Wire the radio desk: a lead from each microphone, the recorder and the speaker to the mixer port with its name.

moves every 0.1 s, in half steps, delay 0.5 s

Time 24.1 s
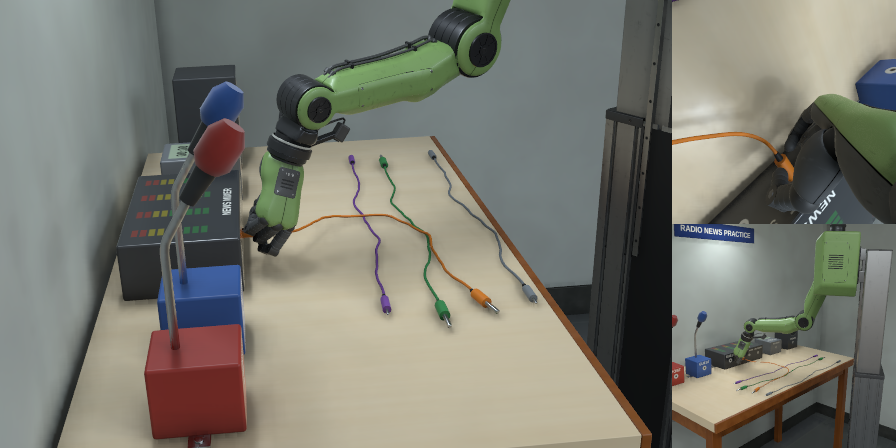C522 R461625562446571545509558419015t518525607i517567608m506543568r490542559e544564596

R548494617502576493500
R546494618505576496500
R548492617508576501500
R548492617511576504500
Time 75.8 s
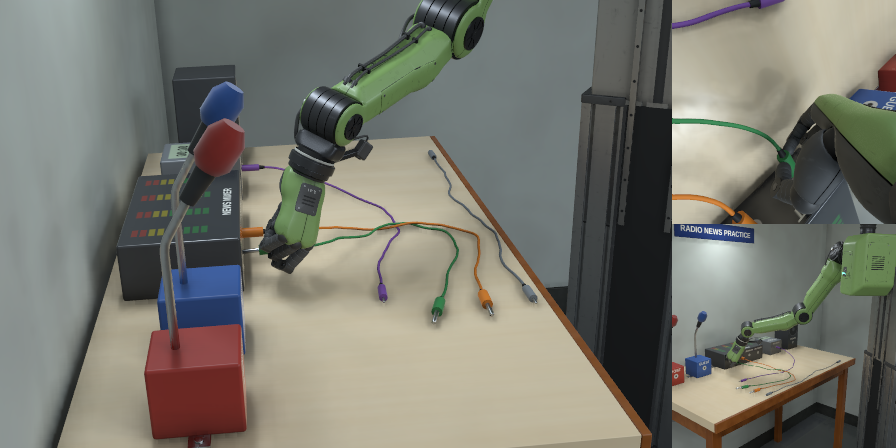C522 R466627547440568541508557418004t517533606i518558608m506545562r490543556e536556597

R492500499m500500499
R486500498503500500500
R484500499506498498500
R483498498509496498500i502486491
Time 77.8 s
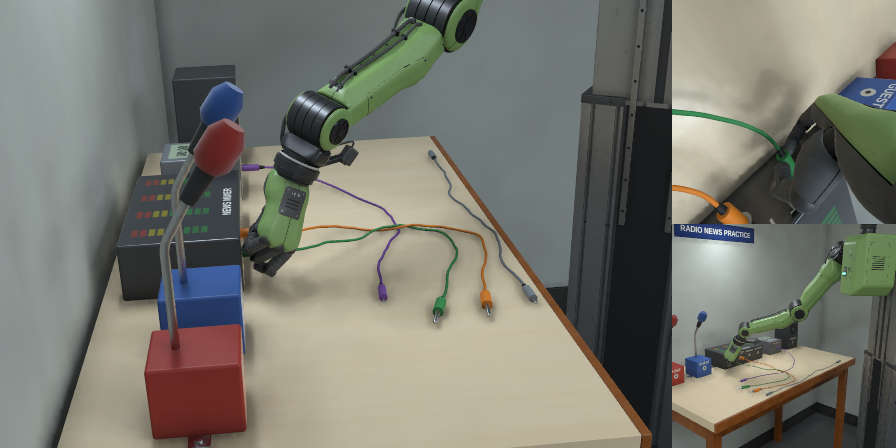C522 R460628546438568539504552415003t517534607i519558608m506545562r490543556e533553595

hold
hold
R502498499
hold
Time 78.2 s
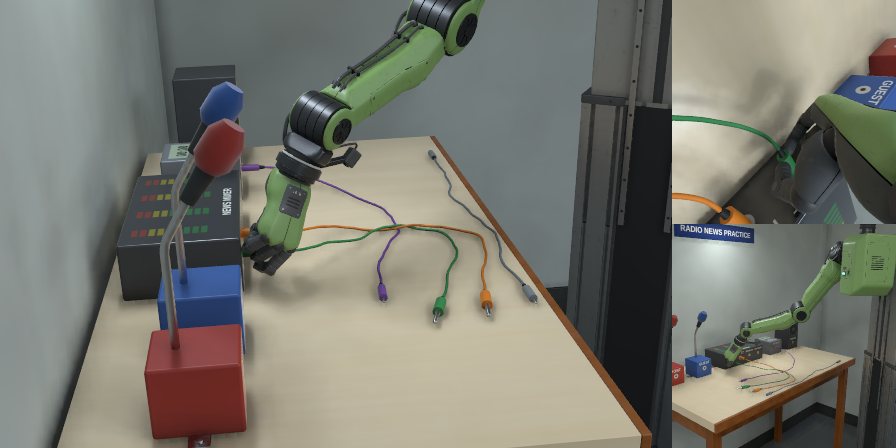C522 R460628546438568539504552415003t517534607i518558609m506545562r490543556e534554596

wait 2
Rt504526483i506475479
R503500500t502513493i503486492
R504500499t500499500i500499500
Rt500498500i500502500
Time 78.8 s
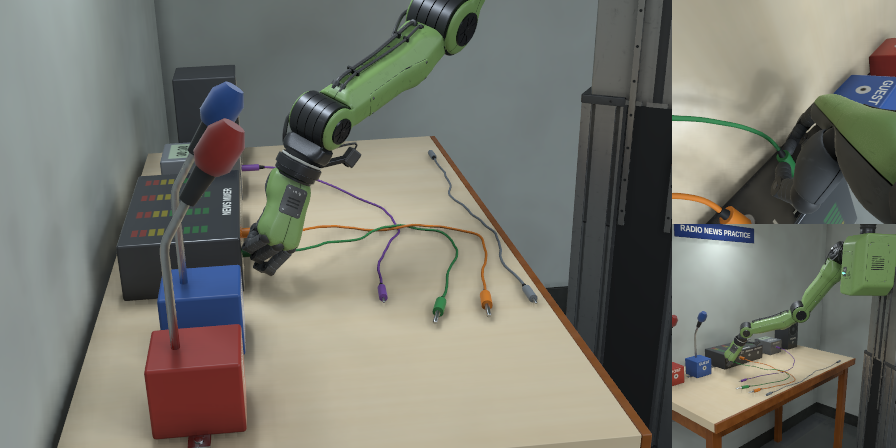C522 R460628546438568539504552415003t517534607i518558609m506545562r490543556e534554595

Rt500497500i500503500
Rt501497499i500504499
R503500500t500493499i499508499m500499503r500499503
R506494498t500493500m500499506r500498506
R514484495500500500500t500498500i499504500m500500507r500497506
R523464490499500498500t501502500m500500506r500499506
R531448494499504498500m500500505r500500504
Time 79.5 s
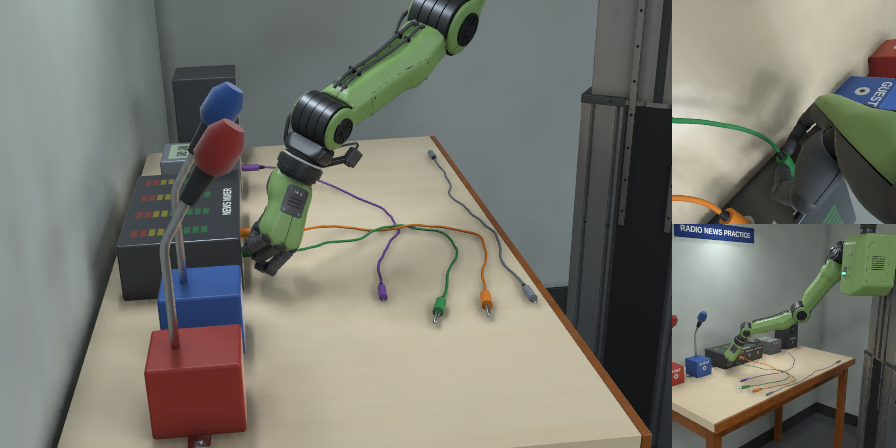C522 R461628545438568538504552415007t516530607i518560609m506545562r490543556e534554595

R540444529498520494500m500499504r500500503
R548450572498540491500
R551468602499554488500m500500501r500500501
R549484616498564491500
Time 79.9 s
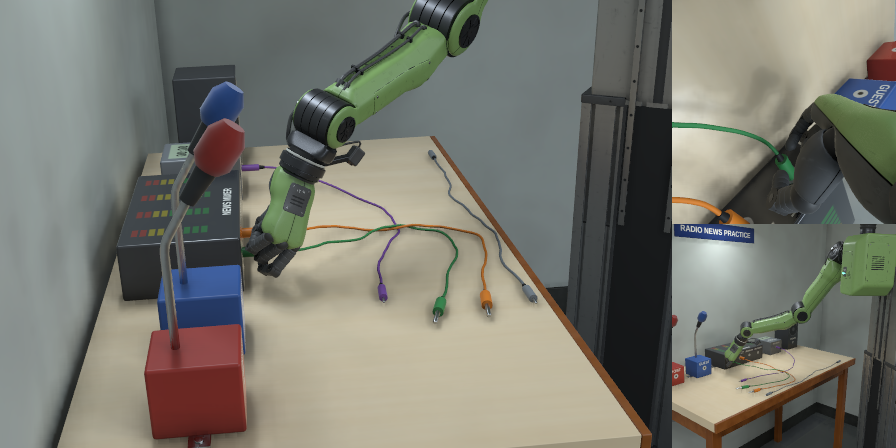C522 R463625545438569538504552414016t517525607i517567608m506544569r490540562e536556598

R549494622499566493500
R550494623500568497500
R552494622501566502500
R552494622504566505500
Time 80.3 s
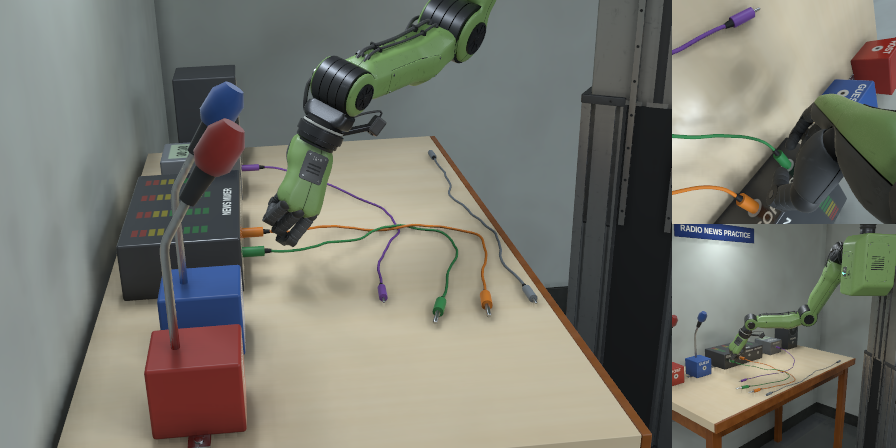C522 R474614556453573550486550415013t518527607i517567608m506543574r490540566e539560611

R552492622506564508500
R553492621507564512500
R553492621507562515500
R553494621509560518500
